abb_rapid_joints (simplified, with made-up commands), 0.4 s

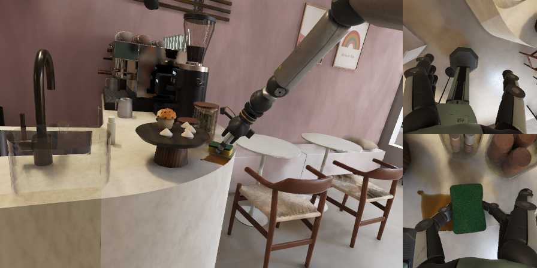R joints -45 120 -24 78 10 15 -154, 506 -716 29, 50 -7 -86, 4 -99 10, 44, tips 0 -36 145, 23 93 137, 0 26 146, -23 89 139. L joints 146 -8 -118 77 -69 62 -98, 479 -80 396, 0 0 -100, 0 -100 0, 126, tips 0 76 145, 23 -74 147, 0 -74 147, -23 -74 147. Torso joints 729. Camera 285 124 322, 33 -90 -28, -92 -38 13
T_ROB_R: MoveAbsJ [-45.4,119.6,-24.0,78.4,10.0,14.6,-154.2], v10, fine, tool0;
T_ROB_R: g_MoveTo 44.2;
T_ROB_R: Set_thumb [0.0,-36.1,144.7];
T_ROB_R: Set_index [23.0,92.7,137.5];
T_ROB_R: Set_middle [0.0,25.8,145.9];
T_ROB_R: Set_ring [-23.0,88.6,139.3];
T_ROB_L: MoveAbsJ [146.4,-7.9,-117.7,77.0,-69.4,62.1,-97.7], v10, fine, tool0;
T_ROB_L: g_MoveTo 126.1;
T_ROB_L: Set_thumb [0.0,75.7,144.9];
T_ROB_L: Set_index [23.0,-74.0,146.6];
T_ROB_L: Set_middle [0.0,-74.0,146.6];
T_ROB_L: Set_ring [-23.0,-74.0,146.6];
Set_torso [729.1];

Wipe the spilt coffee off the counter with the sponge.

T_ROB_R: MoveAbsJ [-49.9,118.6,-20.3,76.8,10.3,14.0,-154.6], v50, fine, tool0;
T_ROB_R: g_MoveTo 27.3;
T_ROB_R: Set_thumb [0.0,-32.9,143.8];
T_ROB_R: Set_index [23.0,94.7,136.4];
T_ROB_R: Set_middle [0.0,19.8,144.9];
T_ROB_R: Set_ring [-23.0,88.3,139.5];
T_ROB_L: MoveAbsJ [146.3,-8.5,-118.1,76.3,-69.3,62.5,-98.0], v10, fine, tool0;
